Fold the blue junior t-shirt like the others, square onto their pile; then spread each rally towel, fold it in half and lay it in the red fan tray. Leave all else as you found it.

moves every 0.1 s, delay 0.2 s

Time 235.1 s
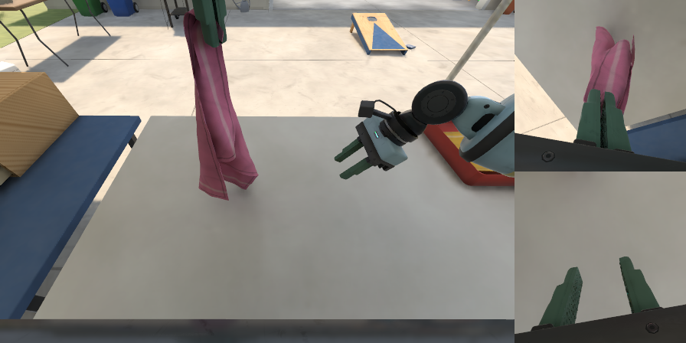C550 R554599332449586506498492600041e630555269 L488526328501598519431514429003e423490281 E500550

R487505489498501511503 L502492500501494498500
R487505490498501512500 L502492500501494498500
R487504490498500512500 L502493500501494499500
R488504490498500511500 L502493500501494499500e503500500
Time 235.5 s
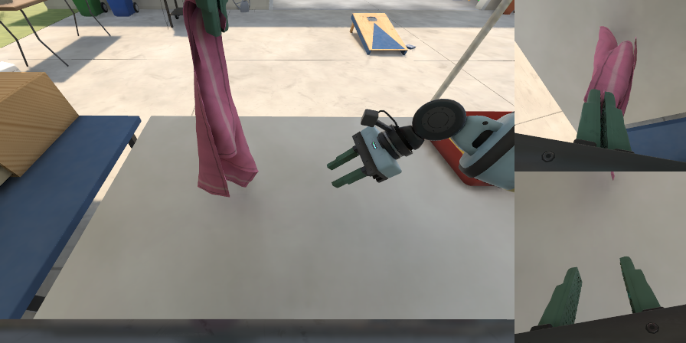C550 R548600327435576504500495600044e632558265 L489523328501598521438517424003e424489280 E500550

R488504491498500511500 L501493500501494499500e503501502
R489504491498500510500 L501494500501494499500
R490502492499500509500 L502494500501495499500
R492502494499500508500 L502495500501496499500
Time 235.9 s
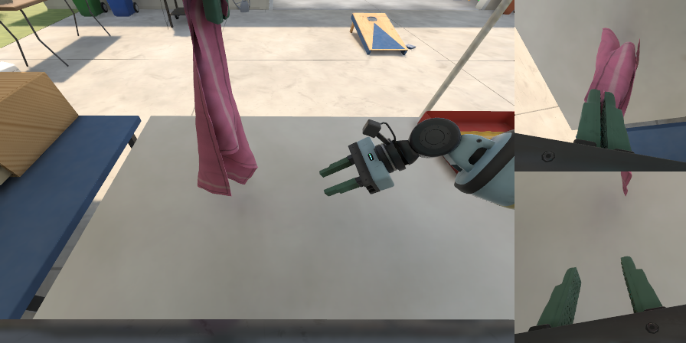C550 R543602324425566503501497600044e633563262 L490520328501597523444519419003e425488280 E500550

R494502495499500506500 L501496500501497499500
R495502496499500504500 L500498500500498500500
R497501497499500503500 L500498500500498500500
hold
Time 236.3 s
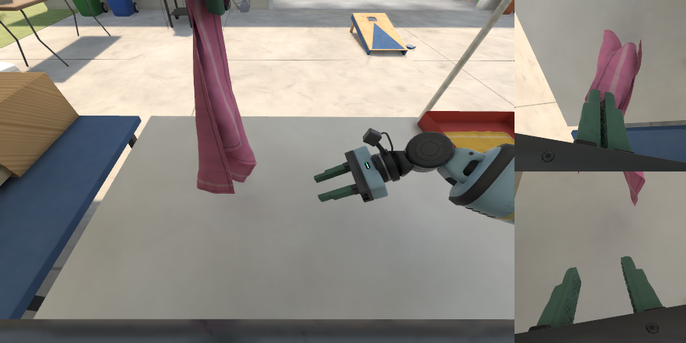C550 R539603321417555501501499600044e633567260 L491518328501597524451521416003e426487279 E500550

hold
hold
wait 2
R497498500
R493497500500500501500
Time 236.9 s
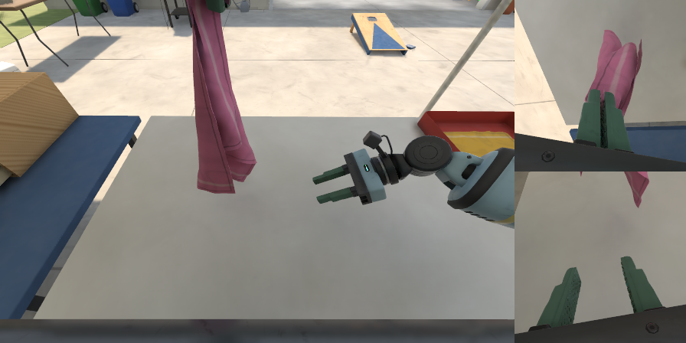C550 R538604320415553501502500600044e633567259 L491517328500597524452521415003e426487279 E500550

R487494499500500502500
R483492498500500503500
R478491498501500505500
R474491498501500505500e492503510
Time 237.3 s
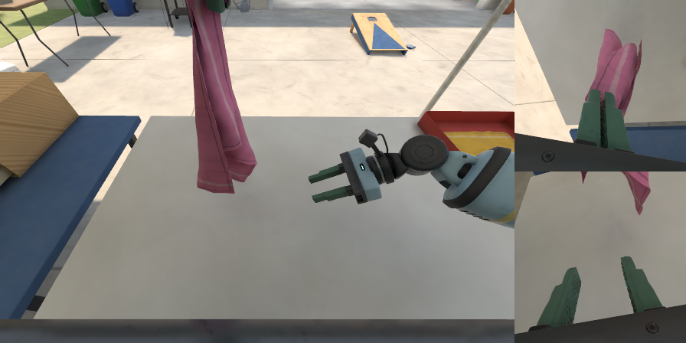C550 R534602320414551501501500600044e632568261 L491517328500597524452521415003e426487279 E500550

R471491498500500505500e490503512
R470490498500500506500e489505512 L500500500
R471493498500500506500
R471495498500500505500
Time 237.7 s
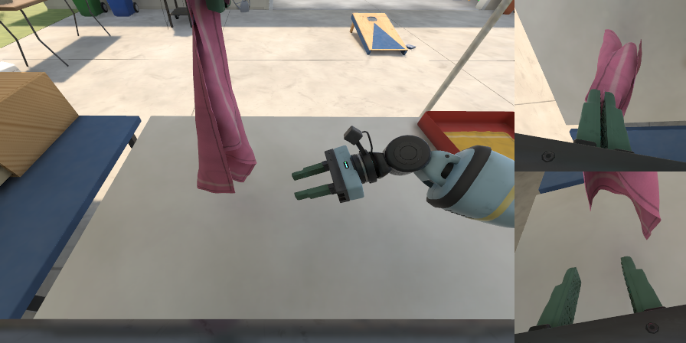C550 R523598319410545501501500600044e629570265 L491517328500597524452521415003e426487279 E500550

R470496499500500505500
R470497499500500505500
R471499499500500505500
R471501499500500504500e483506513
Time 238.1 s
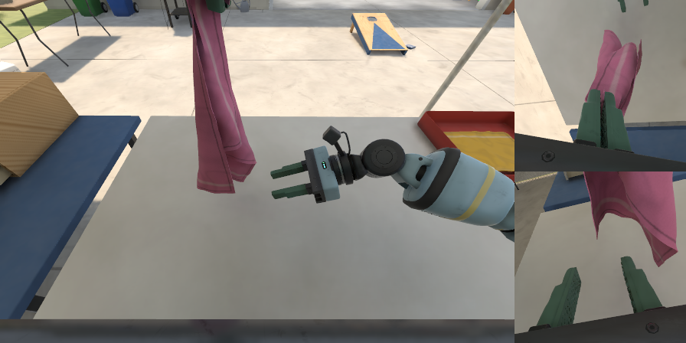C550 R510596318407537501501500600044e623573270 L491517328500597524452521415003e426487279 E500550

R470502500500500503500
R470502501500501503500
R471504500
R473505500500500501497
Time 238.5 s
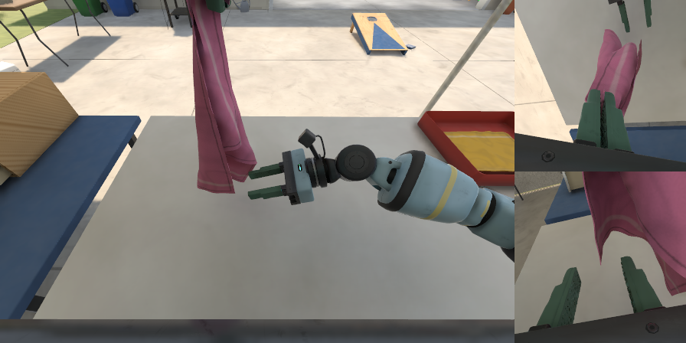C550 R497596318405532501501500600044e615577276 L491517328500597524452521415003e426487279 E500550

R477505500500500500497
R481505500
R487504500
R492503500
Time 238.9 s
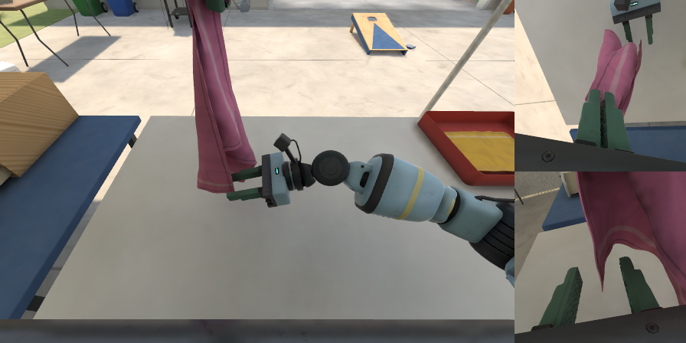C550 R487598318405531501501500600041e607579280 L491517328500597524452521415003e426487279 E500550

R496501501
hold
hold
hold
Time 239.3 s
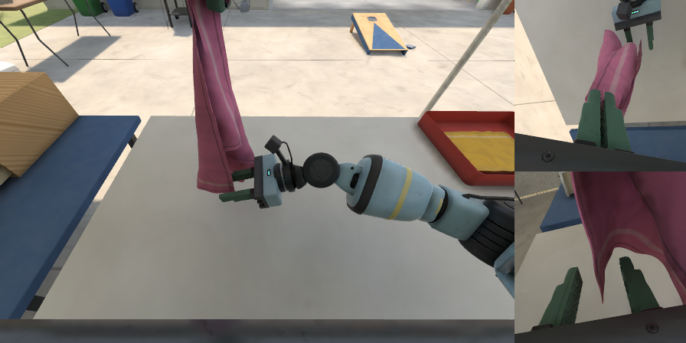C550 R482599318405531501502500600041e603580282 L491517328500597524452521415003e426487279 E500550

R501500500500500500479
hold
hold
hold
R500500500500500500480
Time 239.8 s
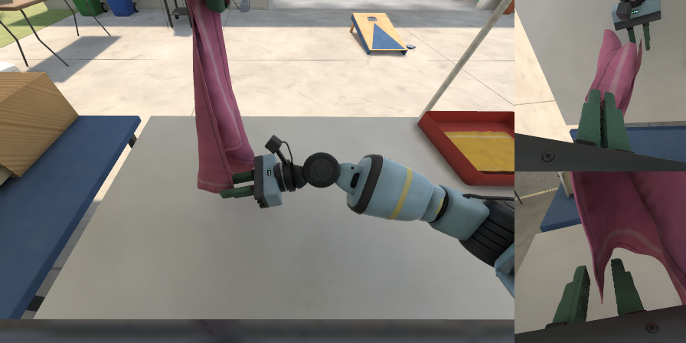C550 R483599318405531502502500600024e603580282 L491517328500597524452521415003e426487279 E500550

hold
hold
hold
hold
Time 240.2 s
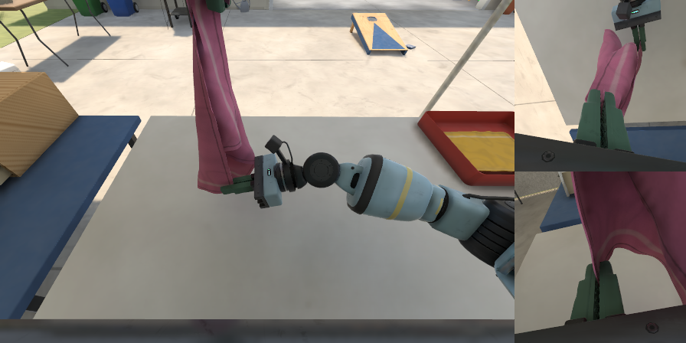C550 R483599318405531501502500600002e603580282 L491517328500597524452521415003e426487279 E500550

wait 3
R502499500 L499500500
R505498500500500499500e504493501 L499500500500499500500
R508498500500500498500 L498500500500498499500
R510497500501500497500 L497500500500498499500
R514496500501500496500 L496501500500497499500
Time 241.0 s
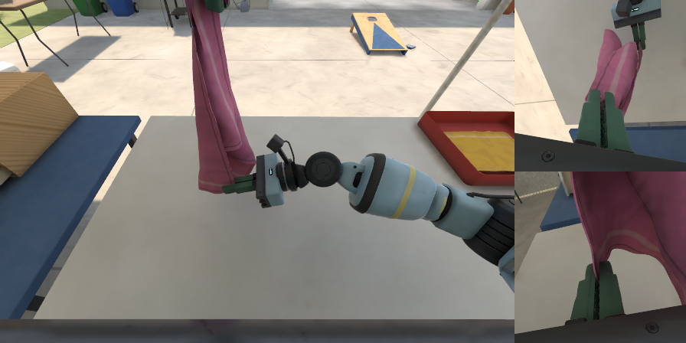C550 R484598318405532502502500600002e604579282 L490517328500597524453522414003e426487279 E500550

R518494500501500495500 L496501500500496499500
R522493500501500494500 L494501500500495499500
R525491500501500494500 L493501500500494499500
R527490501501500493500e518480495 L492502500500494499500
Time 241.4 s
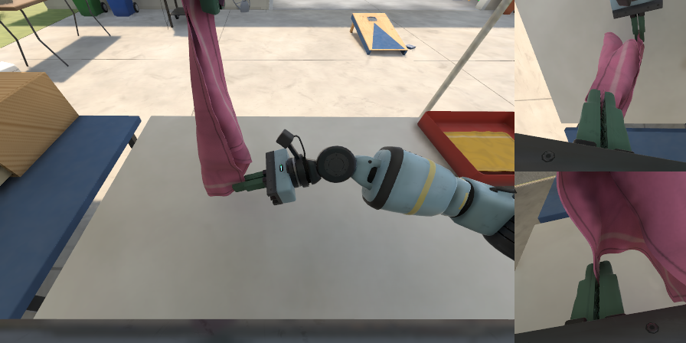C550 R491597318407538502502499600002e609574281 L489518328501597524458522412003e424487279 E500550

R528488502501500492500e518478495 L492503500500494498500
R528487502501500492500e516479494 L492504500500493498500
R527487502501500492500e515480493 L491504500500493498500
R526487502501500492500e514480493 L491504500500493499500
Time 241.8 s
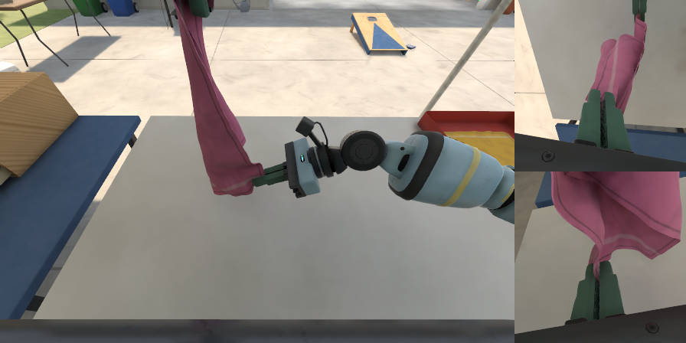C550 R503591319412548503502497600002e617566279 L485519328501597524466523409003e421487278 E500550

R526487503501500492500 L490505500500493499500
R526486503501500491500 L490505500500493498500
R525485503502500489500 L491505501500492498500
R524484504503501488500 L490507501499492498500
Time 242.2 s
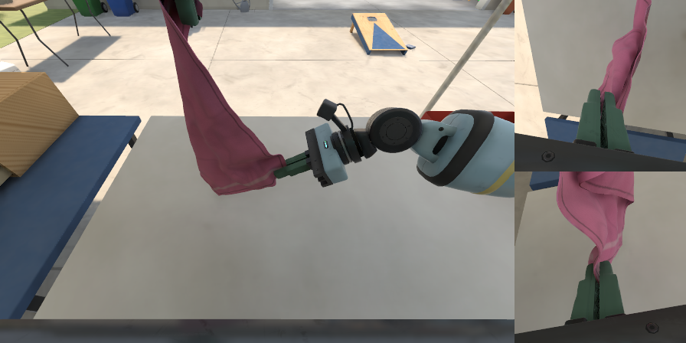C550 R513587320417556504502495600002e623558276 L482521328500597525475524406003e418488277 E500550

R524483505503502487500 L490508501500492498500
R524482506503502487500 L489510502500491497500
R523481506503501487500 L488510502500491497500
R523480507503501487500e500476500 L489512503500491498500e488511504
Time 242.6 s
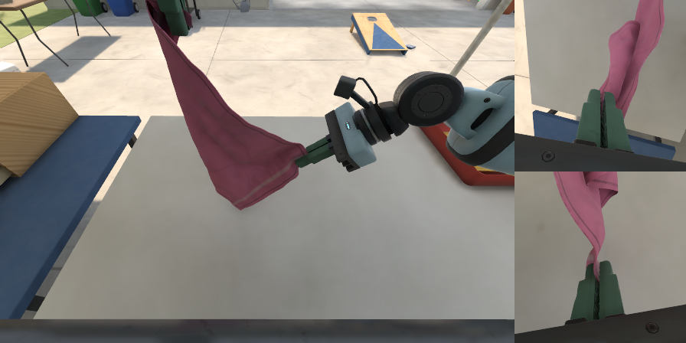C550 R525579322430571508502491600002e626549274 L477524328500597524489524404003e413489277 E500550

R523480507503502486500 L489512503500491498500e489512505
R522480507502502486500 L490513503500491498500
R520481507502501487500 L490512503500491498500
R519482506503501487500 L491513502500492498500
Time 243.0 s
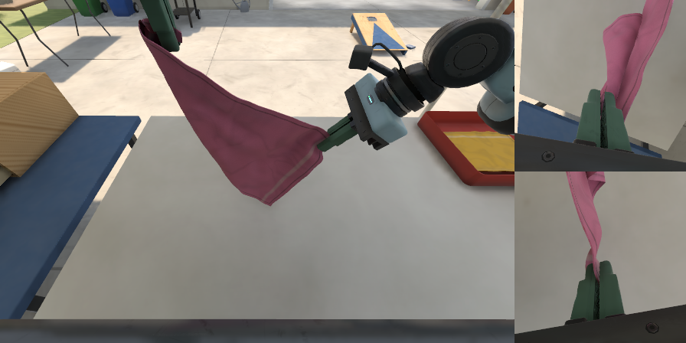C550 R534571324443582512502487599002e627540274 L473529329500597524501524403003e408493278 E500550

R519483506503502487500 L491514503500492498500
R518484506503502487500 L492514503500491498500
R517485507504503487500 L492514503500491498500
R516486506504503487500 L493514502500491498500
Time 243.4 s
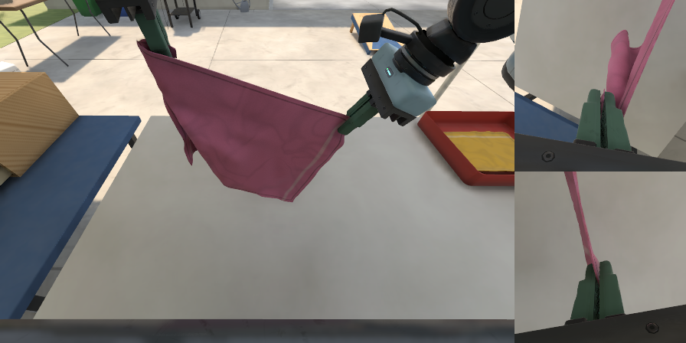C550 R543562327463591517502483598002e625532275 L468535331500597525516524404003e404496278 E500550

R516487506504503487500 L493515503500491498500
R515489506503503488500 L493515503499491498500
R514490505503503489500 L494514503499492498500e496497495
R513491505503503490500 L495512503500494499500e502483487
